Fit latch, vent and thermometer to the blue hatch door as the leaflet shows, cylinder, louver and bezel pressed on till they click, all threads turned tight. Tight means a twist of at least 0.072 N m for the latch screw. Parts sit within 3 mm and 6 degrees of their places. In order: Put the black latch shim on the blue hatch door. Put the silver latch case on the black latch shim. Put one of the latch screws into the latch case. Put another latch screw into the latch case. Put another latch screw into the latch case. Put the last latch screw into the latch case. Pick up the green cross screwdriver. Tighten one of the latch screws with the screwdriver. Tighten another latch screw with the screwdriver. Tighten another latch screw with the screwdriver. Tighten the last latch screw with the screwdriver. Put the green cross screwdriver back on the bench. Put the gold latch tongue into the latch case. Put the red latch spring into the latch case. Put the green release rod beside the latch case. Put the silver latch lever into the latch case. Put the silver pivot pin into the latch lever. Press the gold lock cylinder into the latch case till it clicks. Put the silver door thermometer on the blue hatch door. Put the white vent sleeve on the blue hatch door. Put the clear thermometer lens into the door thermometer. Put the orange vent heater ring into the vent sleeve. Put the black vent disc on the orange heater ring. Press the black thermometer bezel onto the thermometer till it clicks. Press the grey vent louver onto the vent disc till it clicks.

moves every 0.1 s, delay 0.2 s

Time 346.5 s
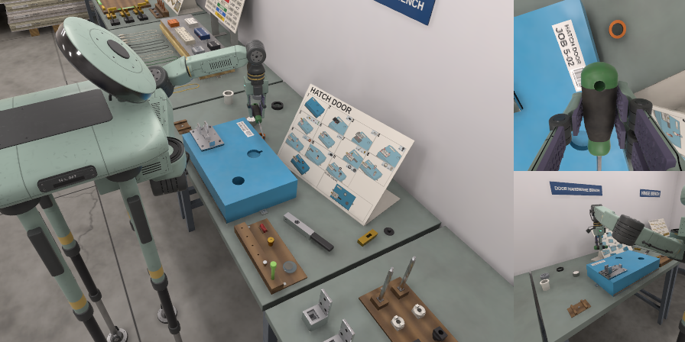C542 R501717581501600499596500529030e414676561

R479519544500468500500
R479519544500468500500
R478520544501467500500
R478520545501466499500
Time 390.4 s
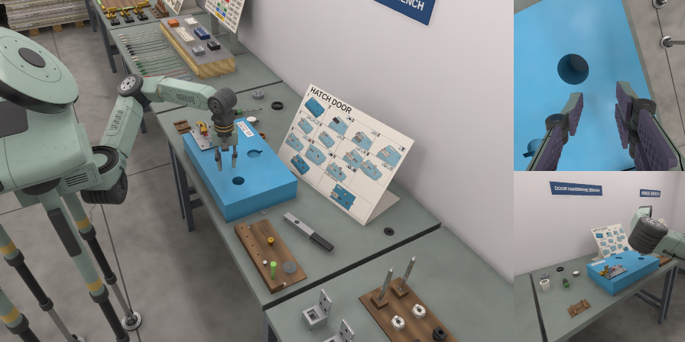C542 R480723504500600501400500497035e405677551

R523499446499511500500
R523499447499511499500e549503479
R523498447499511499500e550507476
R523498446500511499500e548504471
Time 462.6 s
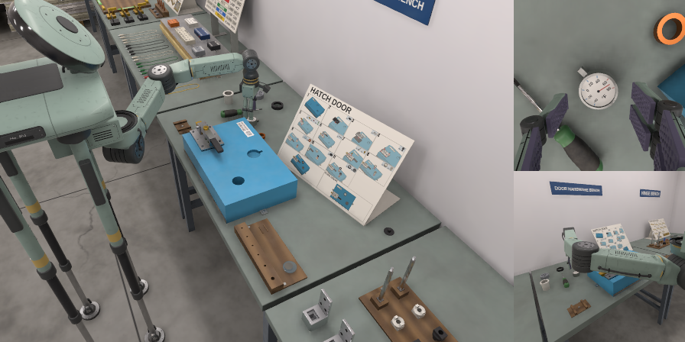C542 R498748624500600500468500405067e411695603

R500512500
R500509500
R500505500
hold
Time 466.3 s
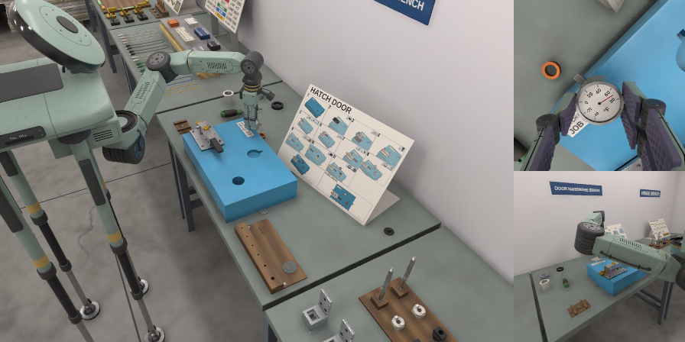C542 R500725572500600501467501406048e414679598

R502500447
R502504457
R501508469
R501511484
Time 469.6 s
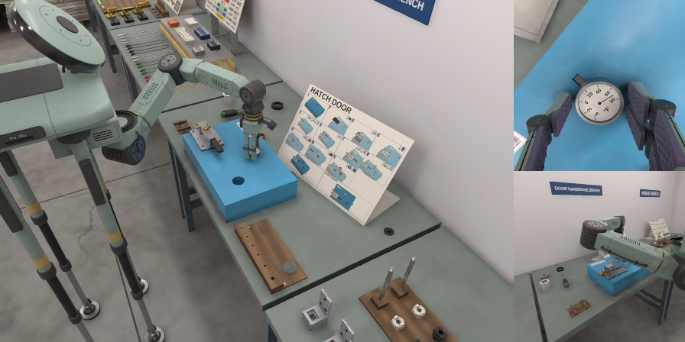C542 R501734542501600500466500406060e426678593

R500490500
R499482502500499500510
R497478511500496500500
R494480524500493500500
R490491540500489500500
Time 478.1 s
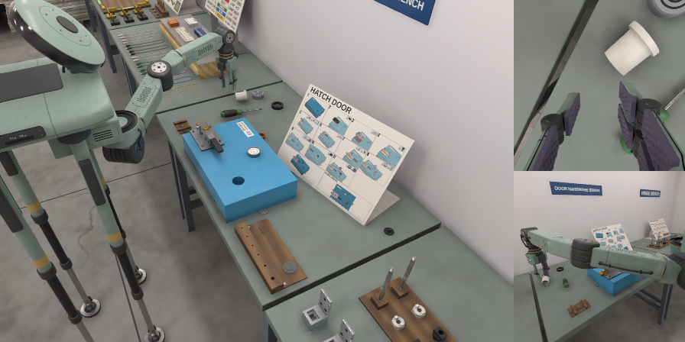C542 R470739669500600501583500445042e410690603

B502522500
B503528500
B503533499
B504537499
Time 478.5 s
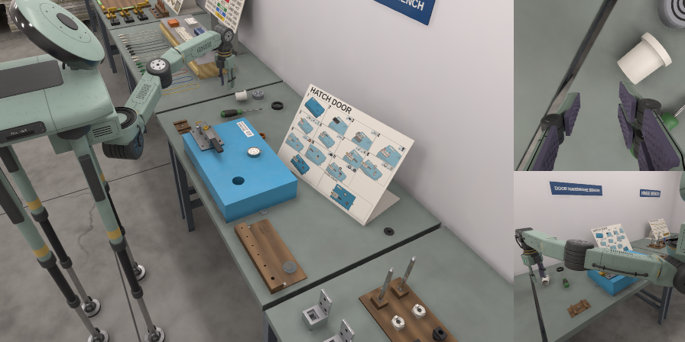C542 R467739677500600501583500445042e407690611

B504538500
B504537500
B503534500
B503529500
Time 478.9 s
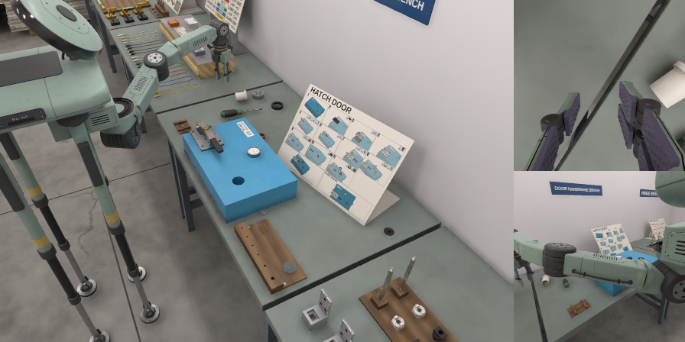C542 R462739693500600501583500444042e401690627

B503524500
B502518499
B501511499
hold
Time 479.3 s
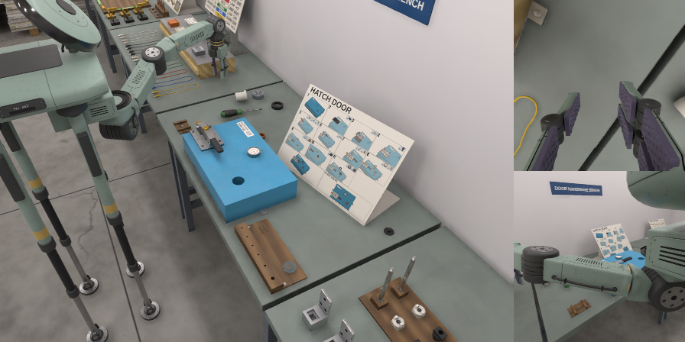C542 R458739703500600500583500444042e397690637

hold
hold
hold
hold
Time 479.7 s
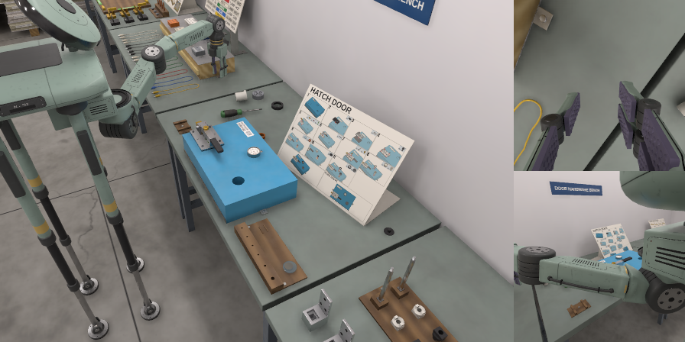C542 R458739704500600501583500444042e397690638

R507500495500504500524
R515501489499509501500
R525501481498516501500
R533502474498521502500
R539502470498525502500
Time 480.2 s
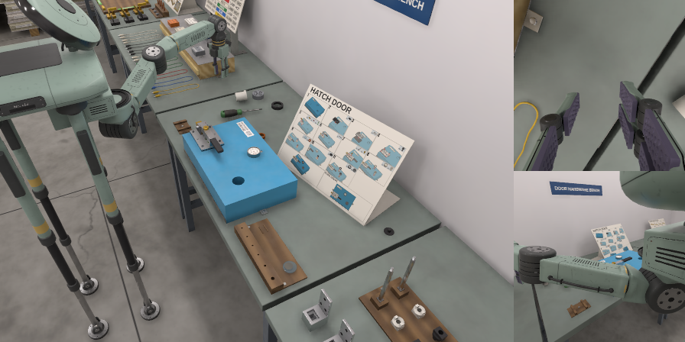C542 R462739701500600500577500437049e400690637

R541502468498526502500
R541502468499526502500
R540502469499526503500
R532502475499521503500
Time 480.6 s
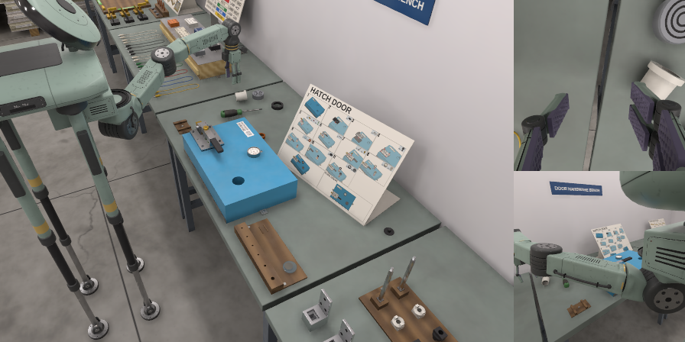C542 R479740687496600497548500412066e413691633

R524502481499516502500
R516501488500511501500
R511501492500507500500
R506501496
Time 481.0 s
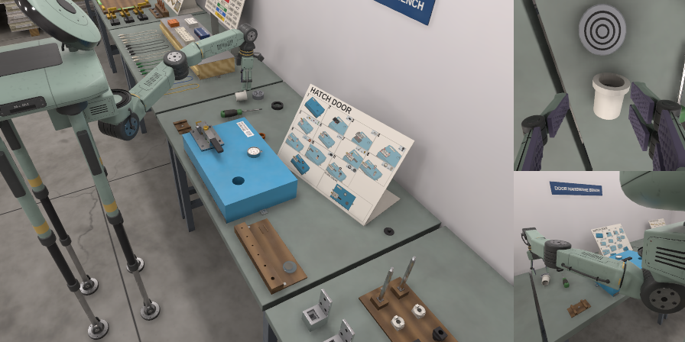C542 R492741677491600498520500402066e424692627

hold
R500500500
hold
hold
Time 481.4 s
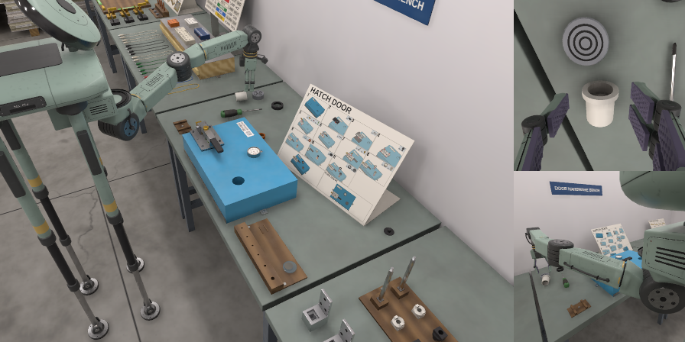C542 R494741675491600499516500401066e425692627

R499506500
R499513499
R498518499
R498518499
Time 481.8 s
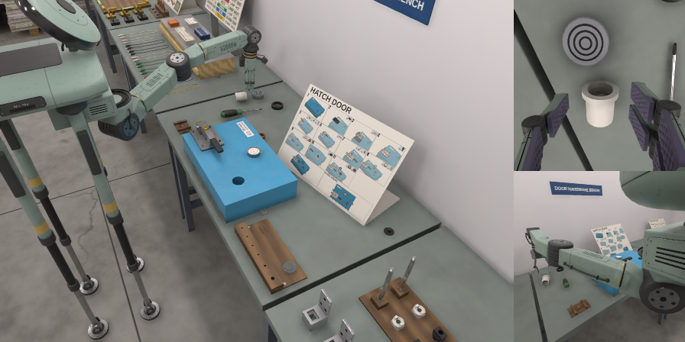C542 R494743675492600499516500401066e423693628

R498517500
R499515500
R499511500
R500507500
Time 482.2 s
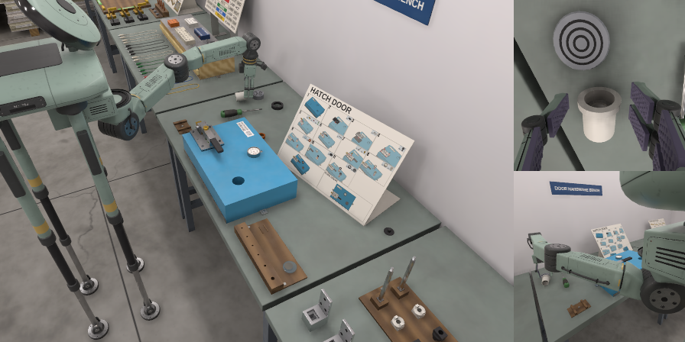C542 R493751675491600499516500401066e421696630

R500503500
R500501499
R500500499500500500476
R500500500
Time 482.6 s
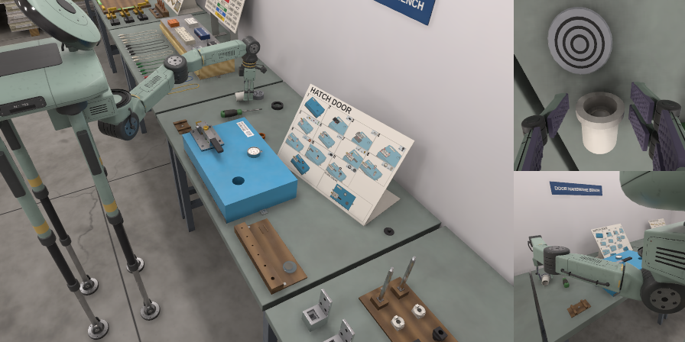C542 R493753675491600499516500401066e420697630

hold
hold
hold
hold
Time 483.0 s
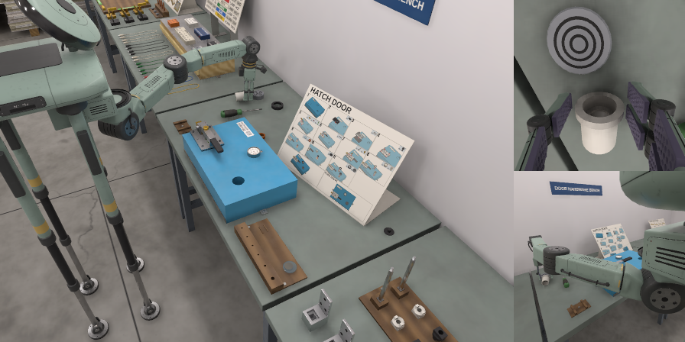C542 R493753675492600499516500401056e420697630

hold
hold
R500499500
R500494500
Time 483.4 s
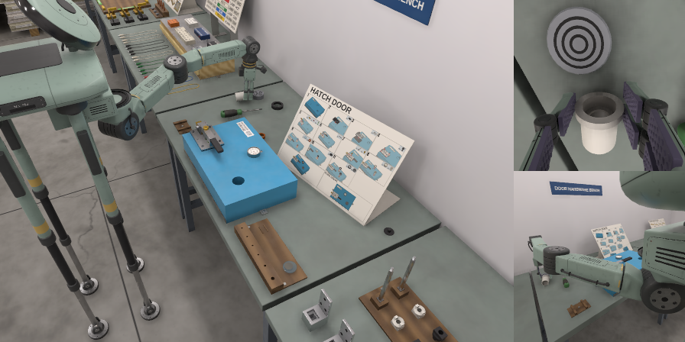C542 R493753675491600499516500401050e420697630

R500487500
R500482500
R500480500
R500484500
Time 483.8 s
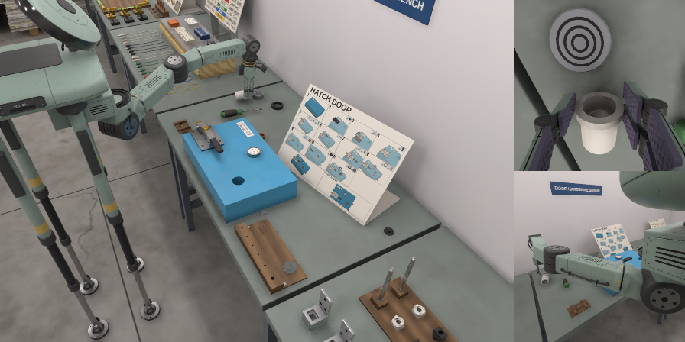C542 R493750675492600499516500401050e421695630

R500489500
R500495500
R500498500
hold
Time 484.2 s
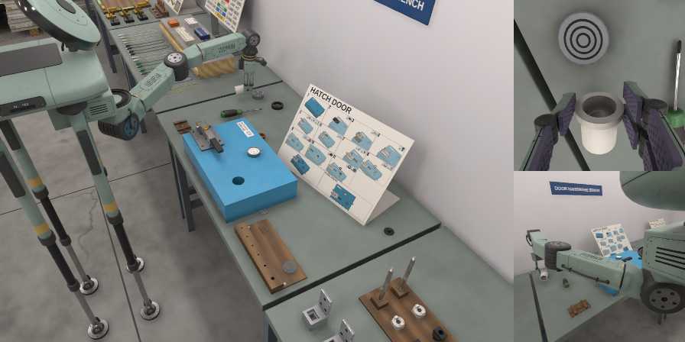C542 R493743675492600499516500401050e422693629

hold
R495500499501499494500
R490500497502498488500
R485499495503496483500
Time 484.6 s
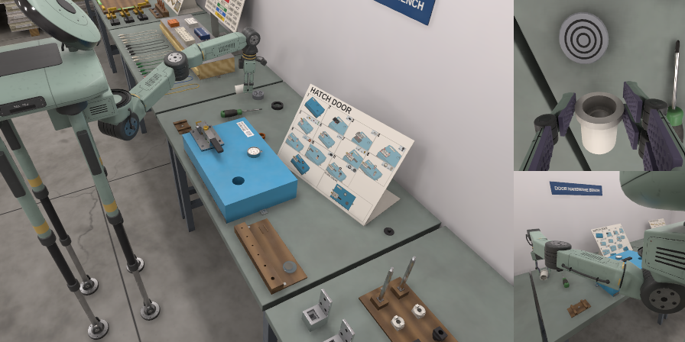C542 R493743674495600500517501401050e417692631

R484499493504495479500
R482499491504495476500
R478499490506495472500
R476498490507495470500
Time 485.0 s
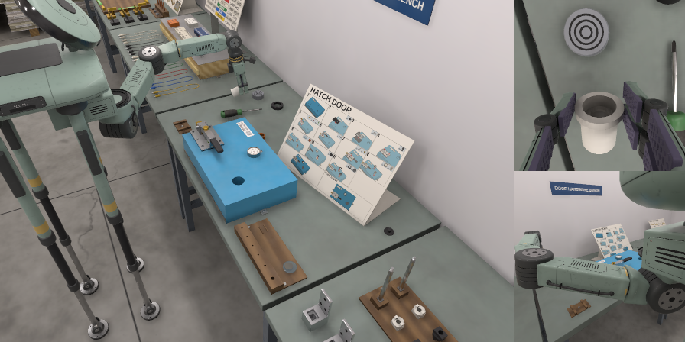C542 R486743672524597507524501403050e385692640

R475497489508494468500
R476497489509494468500
R475497488511494469500e426547477
R475497488511494470500
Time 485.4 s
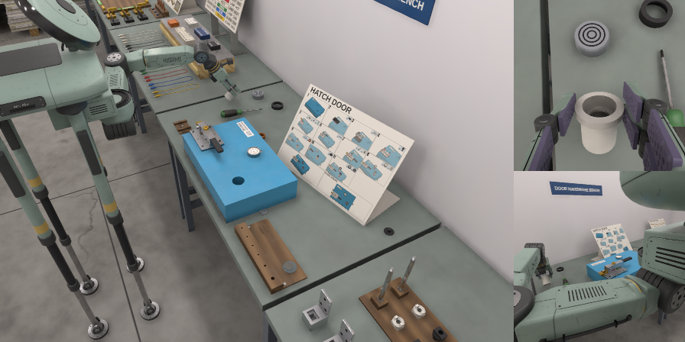C542 R476743668559578521532501405050e356698639

R476497489511495471500
R478499490512495472500
R482503492510495477500
R488507494507496484500
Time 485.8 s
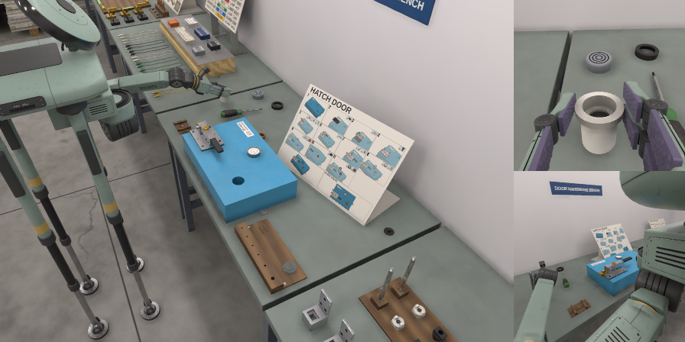C542 R464742663585536539541500409050e324734622

R494510497504498492500
R497510499
R499506500
hold
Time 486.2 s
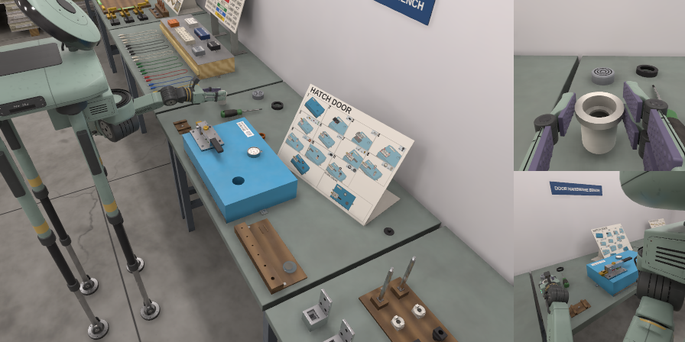C542 R461745661588519544545500411050e322752611

R500501500
hold
R500501500
R500503499
R500505499
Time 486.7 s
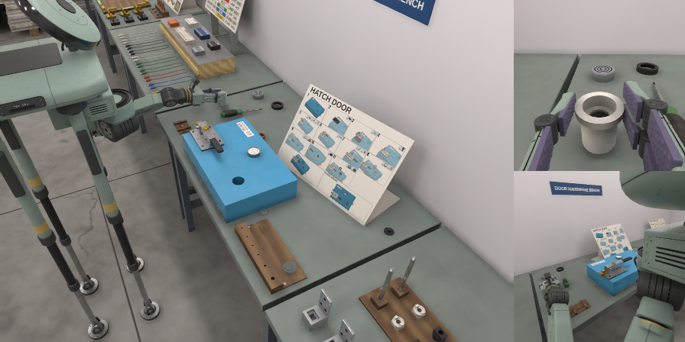C542 R461746661588520544545500411050e322753610

R500505500
R500505500
R500505500
R500504500
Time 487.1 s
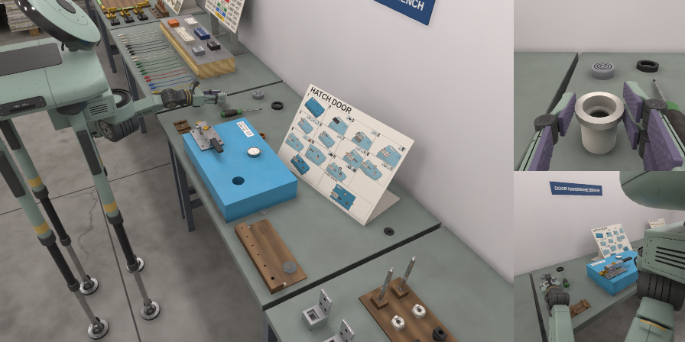C542 R461748661588520544545500411050e322755609

R500503500
R500500500
hold
hold
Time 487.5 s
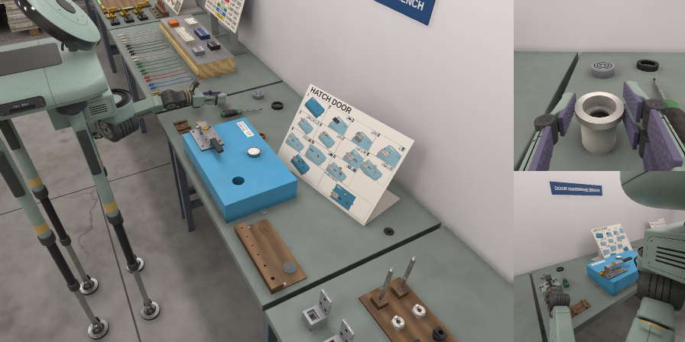C542 R460748661588520544545500411050e322755609

hold
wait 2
R500500500500501500510
hold
hold
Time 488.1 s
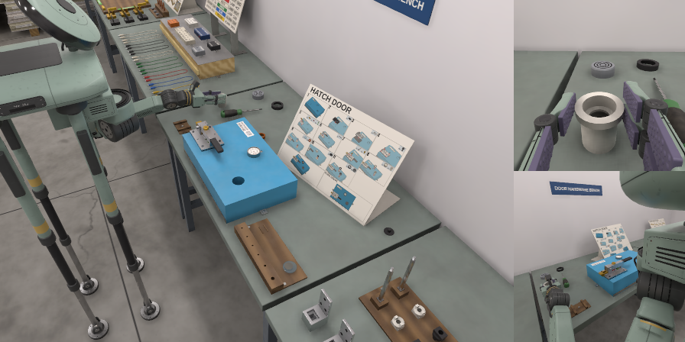C542 R460748661588520544545500411050e322755609

hold
R499498499
R494494497
R491489495
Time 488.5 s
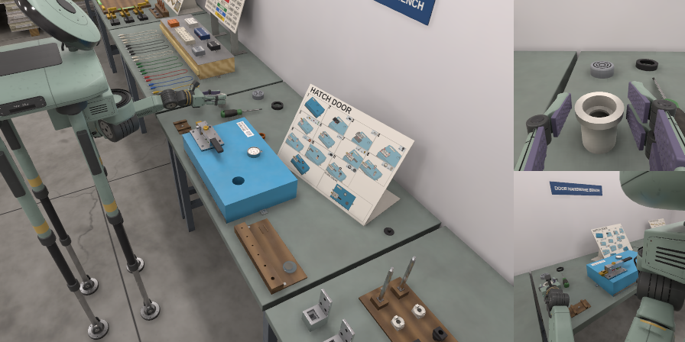C542 R460748661588520543544500410060e321754609

R492483495
R495482498498499504509
R500487501493499513500e498451528
R504493502489500521500e507423541
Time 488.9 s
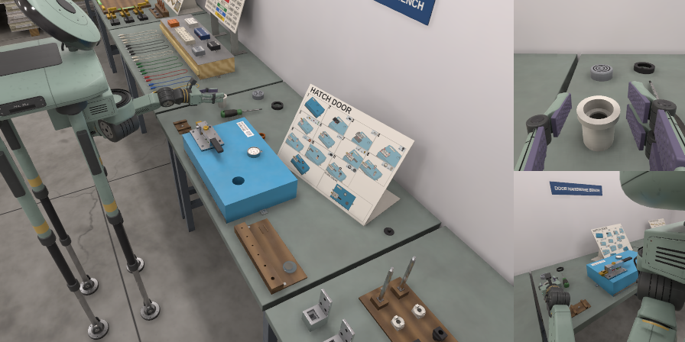C542 R457742659588521543544500410060e318748610

R505497503487500525500
R506498502486500527500
R506499502486500528500
R505498502486500528500
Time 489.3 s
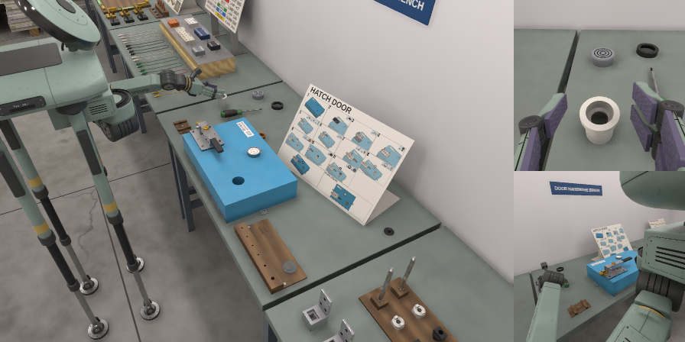C542 R459740660575554538545500411069e325714626

R505498502486500528500
R505499502485500528500
R505499502485500528500
R504498502487500527500
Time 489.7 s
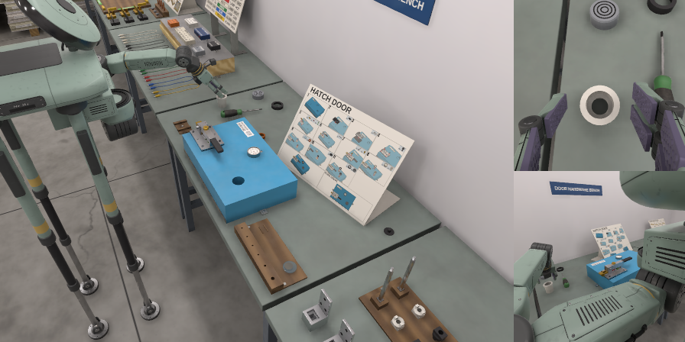C542 R461739661549583525545500411069e341695634

R504498501489500523500
R503499501491500518500
R501500501494500512500
R501500501497500508500
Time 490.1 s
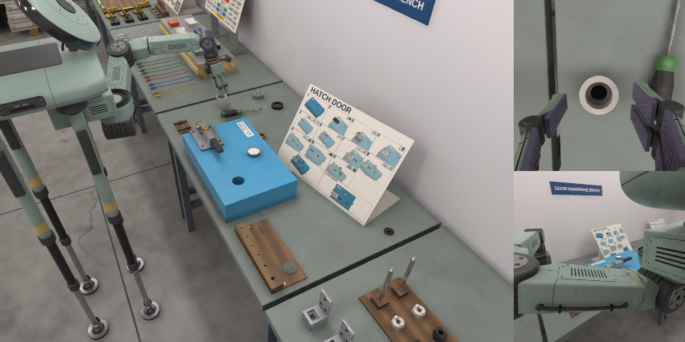C542 R463738662510599504544500410069e371684638

hold
hold
hold
hold
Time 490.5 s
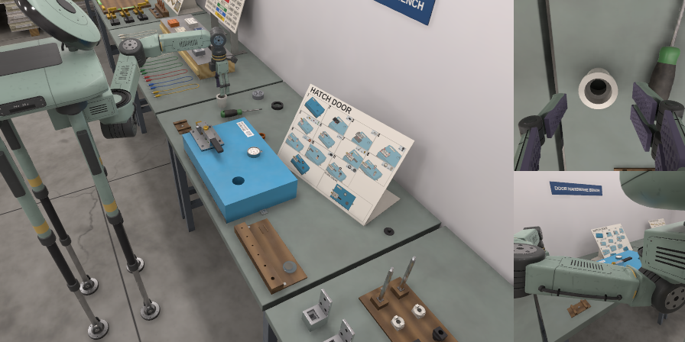C542 R463738662500600500544500410069e376683638

R499507501
R498514501
R499517500
R500515500
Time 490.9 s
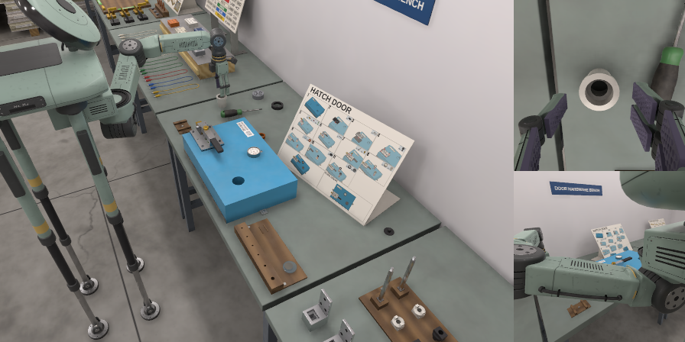C542 R463741662500600500544500410069e375684639

R500511500
R499508500
R500505500
hold
